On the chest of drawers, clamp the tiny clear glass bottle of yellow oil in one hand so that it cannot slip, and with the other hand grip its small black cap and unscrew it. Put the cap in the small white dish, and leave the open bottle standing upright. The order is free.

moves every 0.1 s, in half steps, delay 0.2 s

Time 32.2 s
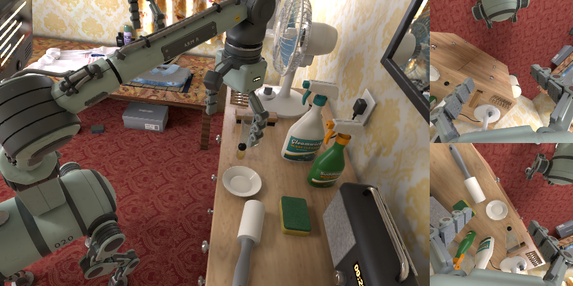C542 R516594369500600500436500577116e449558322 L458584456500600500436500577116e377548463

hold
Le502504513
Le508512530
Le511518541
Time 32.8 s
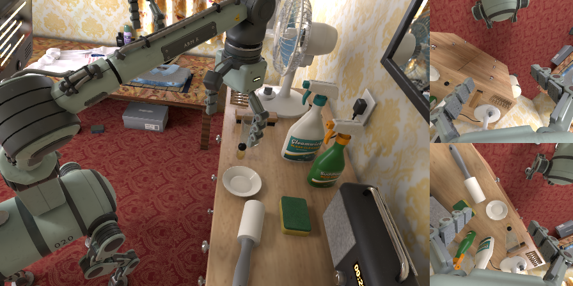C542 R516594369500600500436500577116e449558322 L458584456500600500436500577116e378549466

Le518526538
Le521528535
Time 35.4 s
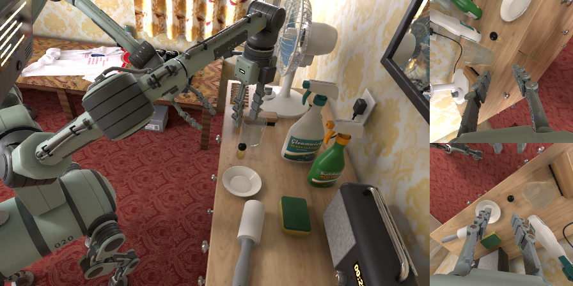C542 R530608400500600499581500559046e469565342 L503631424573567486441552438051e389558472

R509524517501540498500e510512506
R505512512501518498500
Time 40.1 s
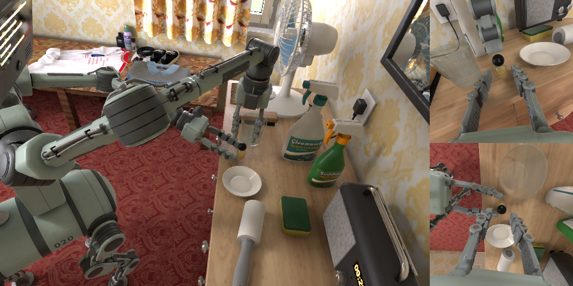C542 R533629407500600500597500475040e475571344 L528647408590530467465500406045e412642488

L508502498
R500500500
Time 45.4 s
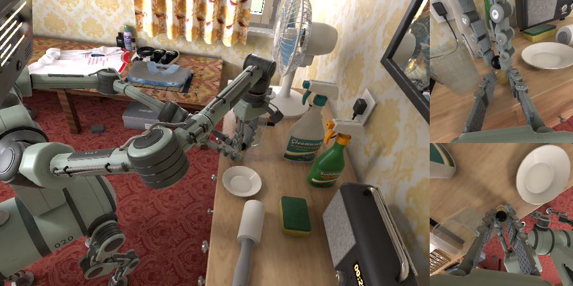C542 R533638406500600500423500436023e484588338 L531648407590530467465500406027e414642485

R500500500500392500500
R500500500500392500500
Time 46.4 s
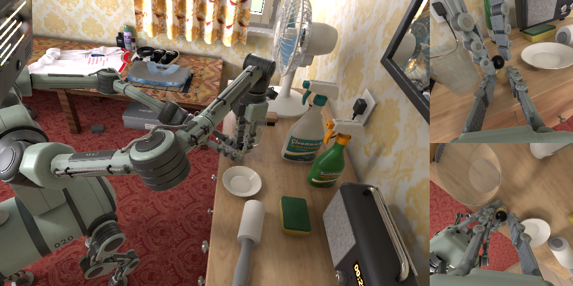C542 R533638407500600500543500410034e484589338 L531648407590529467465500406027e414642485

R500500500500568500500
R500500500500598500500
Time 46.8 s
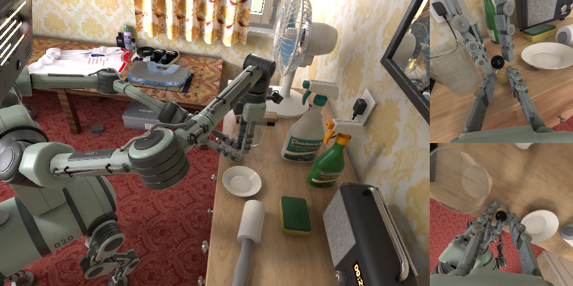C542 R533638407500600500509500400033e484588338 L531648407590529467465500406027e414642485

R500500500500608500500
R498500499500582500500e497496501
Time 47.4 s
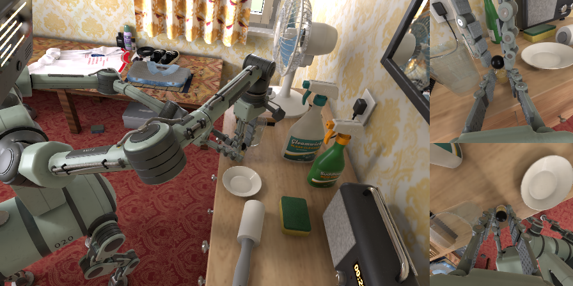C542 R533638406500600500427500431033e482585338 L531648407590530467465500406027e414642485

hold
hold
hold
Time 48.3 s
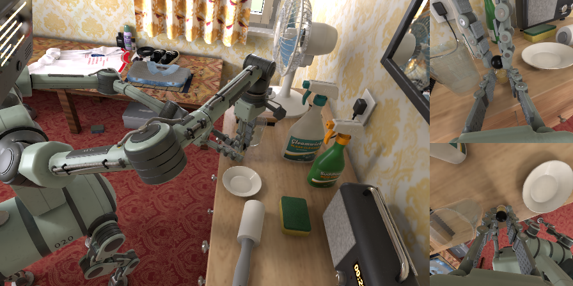C542 R533638407500600500439500421023e483586338 L531648407590529467465500406027e414642485

R500500500501392498500
R500500500501392498500
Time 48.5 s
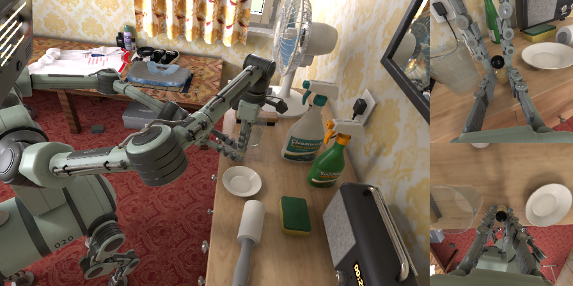C542 R533638407500600500475500403023e483587338 L531648407590529467465500406027e414643485

R500496500500418500500
R500492500500462500500 L500500500
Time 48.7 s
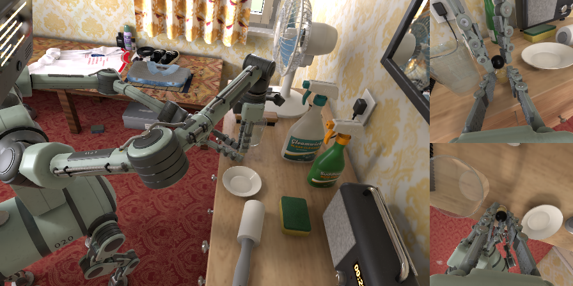C542 R533638407500600500517500401023e483588338 L531648407590529467465500406027e414643485

R498492499500490500500
hold
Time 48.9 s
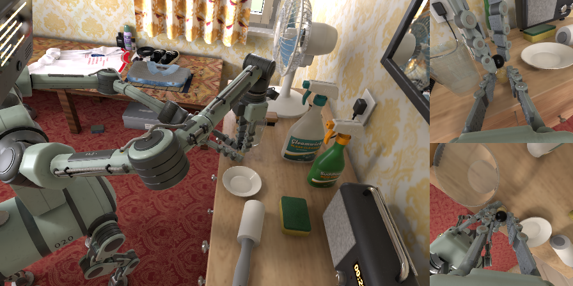C542 R533637407500600500541500409023e484588338 L531648407590529467465500406027e414642485

hold
hold
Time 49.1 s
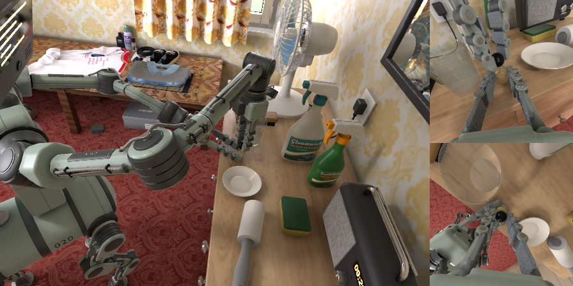C542 R533637406500600500543500410023e484588338 L531648407590529467465500406027e414642485

R500486500500504500500
R501470498500506500500
R500458484500508500500
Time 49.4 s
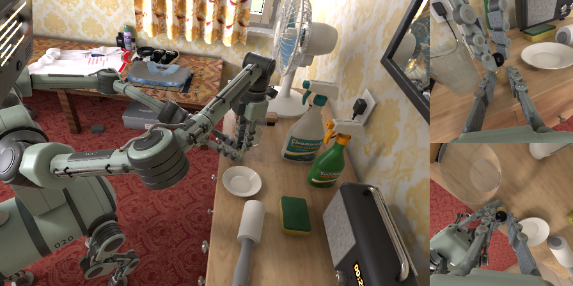C542 R533637406500600500543500410023e484588338 L531648407590529467465500406027e414642485

R499456462500510500500 L500500500500500500515
R499474442500510500500
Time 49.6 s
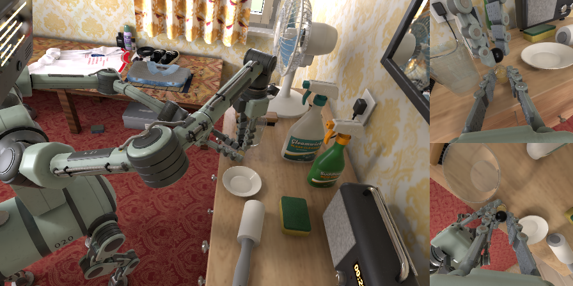C542 R533633406500600500541500409023e483587338 L531648407590529467465500406027e414642485

R498498427499510502500e491522444
R498516423499510502500e491534439
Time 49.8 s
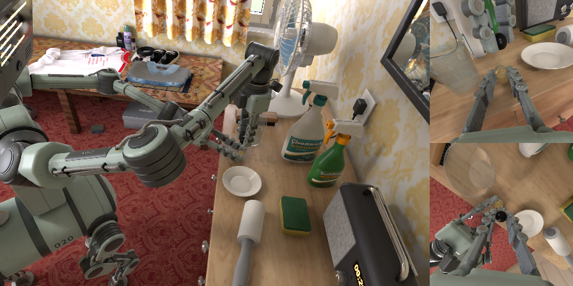C542 R532628402500600501537500407023e482586336 L531648407590529467465500406027e414642485

R498528427500508500500
R498540439497506501500
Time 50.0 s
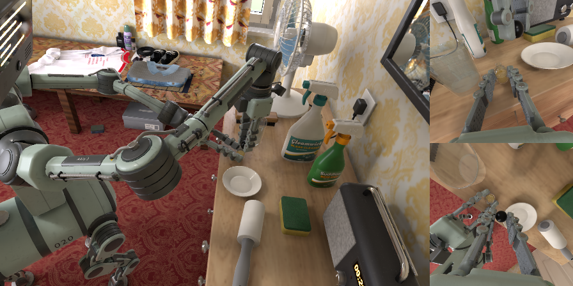C542 R532628394500600501534501406023e481588329 L531648407590529467465500406032e414642485

R499548453497504501500
R500544472
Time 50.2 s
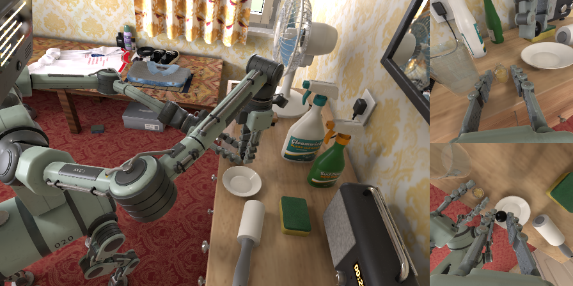C542 R532631386500600501530501405023e479593322 L531649407590530467465500406042e414642485

R500532488
R499518497
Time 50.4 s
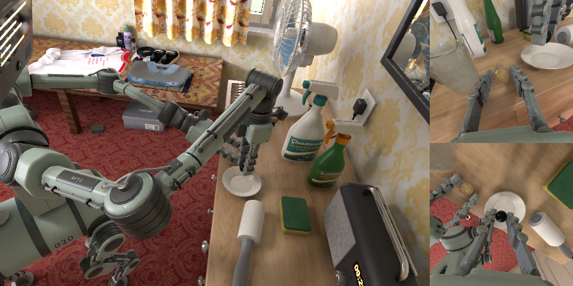C542 R532636381500600500529500404023e478596318 L531648407590529467465500406042e414642485

hold
hold
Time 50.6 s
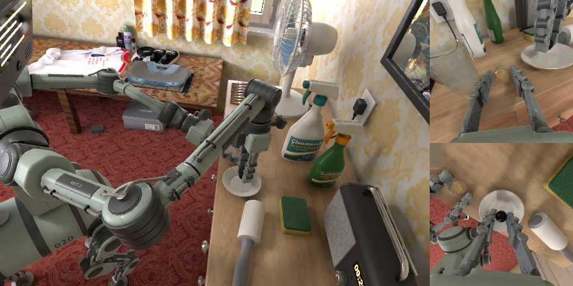C542 R532640379500600500529500404023e478598316 L531648407590529467465500406042e414642485

hold
R500504500
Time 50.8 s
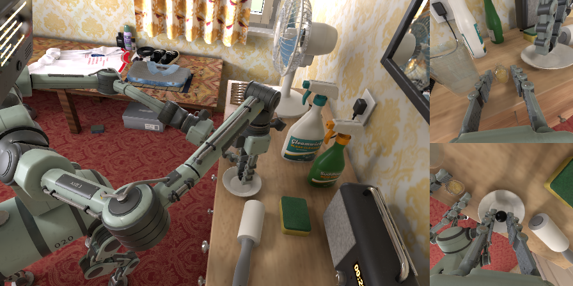C542 R532641379500600500529500404023e478599316 L531648407590529467465500406042e414642485

R500510500
R498516499
R498520499
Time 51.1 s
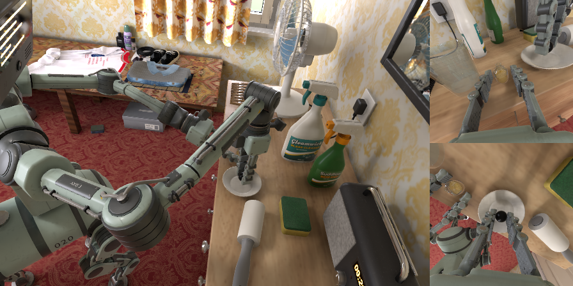C542 R532641379500600500529500404023e478599316 L531648407590529467465500406042e414642485

R500518500
R500512500500500500510
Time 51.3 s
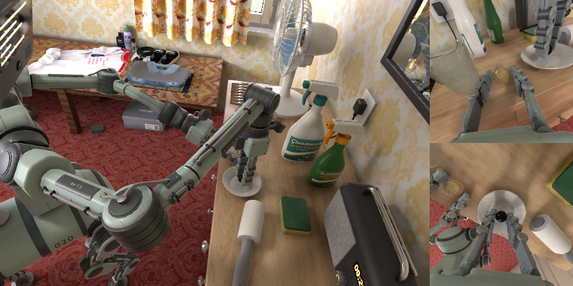C542 R531643379500600500529500404023e478599315 L531648407590529467465500406042e414642485

R500506500
hold
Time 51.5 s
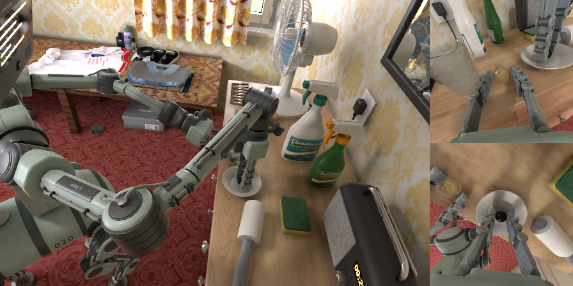C542 R531645379500600500529500404023e478600315 L531648407590529467465500406042e414642485

hold
hold
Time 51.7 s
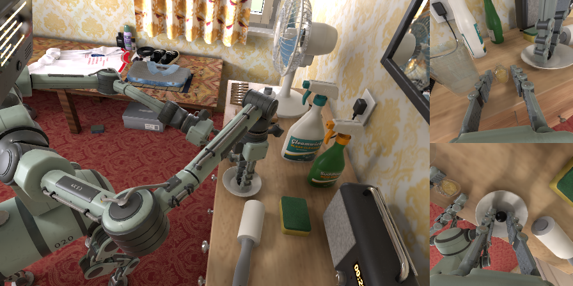C542 R531646379500600500529500404023e478600315 L531648407590529467465500406042e414642485

hold
hold
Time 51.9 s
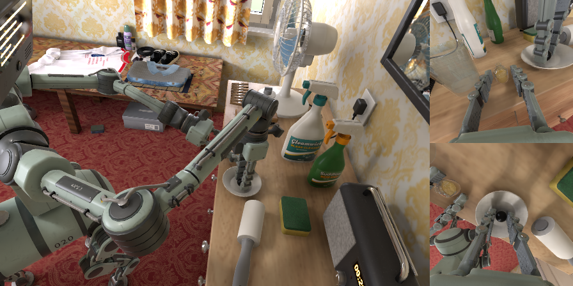C542 R531646379500600500529500404030e478600315 L531648407590529467465500406042e414642485

hold
R500488500 L488494505
R501472498500500500516 L474488508
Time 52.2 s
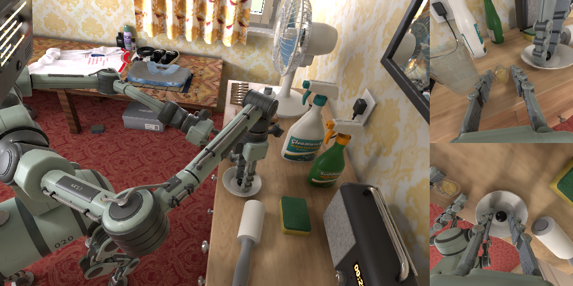C542 R531646379500600500529500404034e478600315 L531648407590529467465500406042e414642485

R500452500 L459480516
R500440500 L448474519
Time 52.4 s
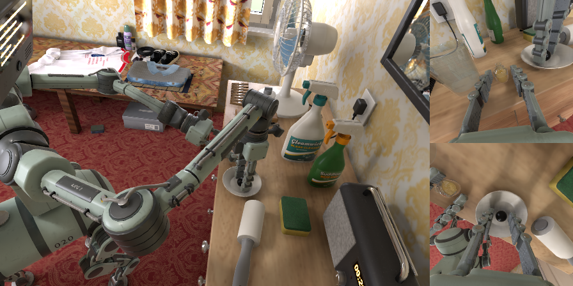C542 R532645379500600500529500404034e478600315 L530648407590530467465500406042e413642486

R500436500 L444472521
R500438500 L445472519e471490543
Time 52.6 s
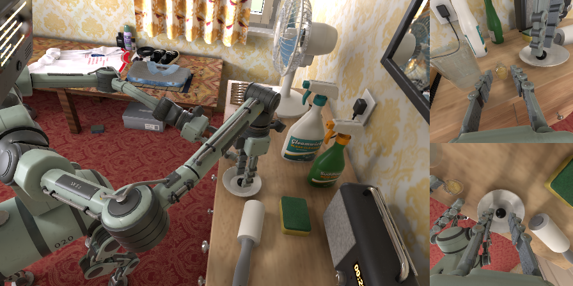C542 R532640379500600500529500404034e478598316 L525646409590529467465500406042e411643489

R500452500 L456478516e475488536
R499466502e501492510 L471486511e484490523
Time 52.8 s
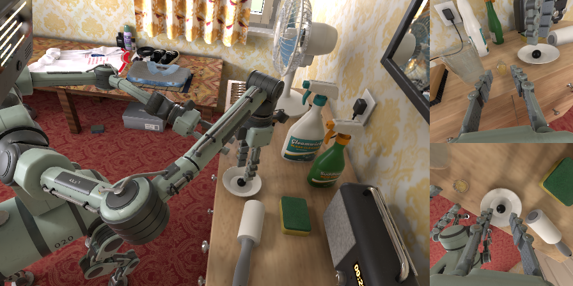C542 R532632379500600500529500404044e477595317 L519643411590529467465500406042e408643494

R500484500 L486494504
hold
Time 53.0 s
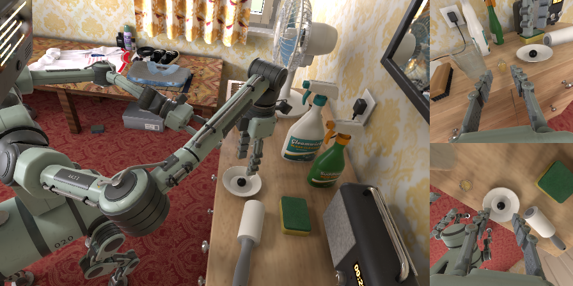C542 R531626379500600500529500404050e477592319 L513640414590529467465500406042e405641498

L500498500
hold
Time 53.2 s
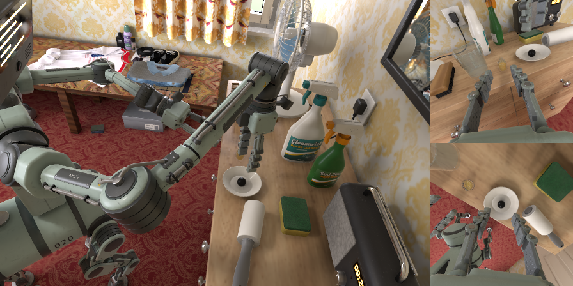C542 R531624379500600500529500404050e478592320 L512639414590529467465500406042e405641499

hold
hold
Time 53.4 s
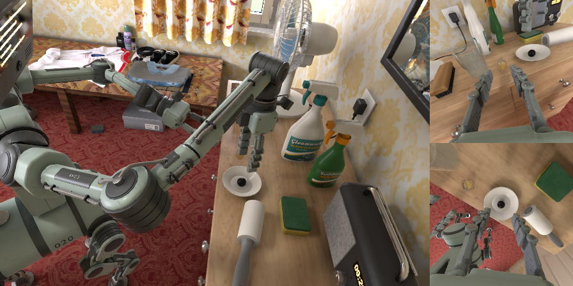C542 R531624379500600500529500404050e478592320 L512639414590529467465500406042e405640499

hold
hold
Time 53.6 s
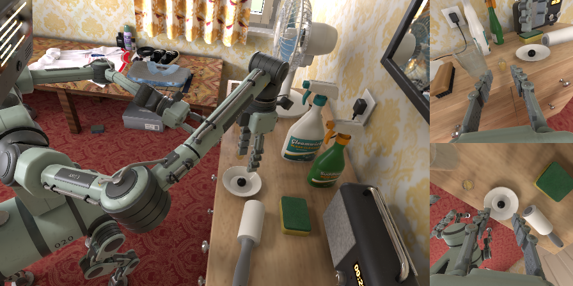C542 R531624379500600500529500404050e478592320 L512639414590529467465500406042e404640499

hold
hold
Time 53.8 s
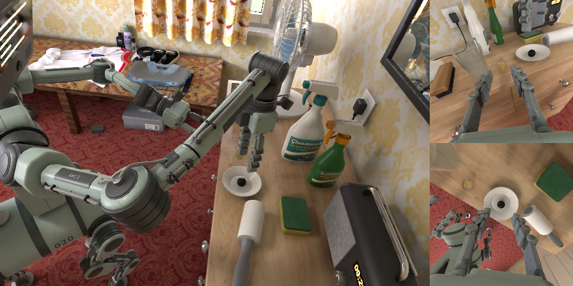C542 R531624379500600500529500404050e478592320 L512639414590529467465500406042e404640499

hold
hold
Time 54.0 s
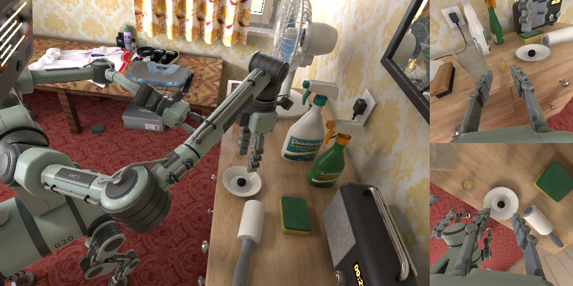C542 R531624379500600500529500404050e478592320 L512639414590529467465500406042e404640499

done
